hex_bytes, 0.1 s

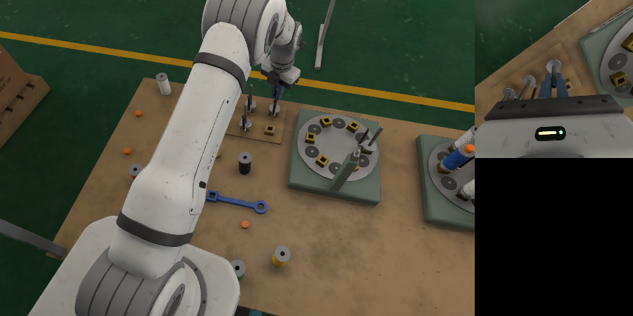R 124 700 656, 0 100 -1, 77 -1 -64, 9. Base. Camera 1605, -1 86 51, 100 1 0

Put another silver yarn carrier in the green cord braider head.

80080179A800800800FFB800800800
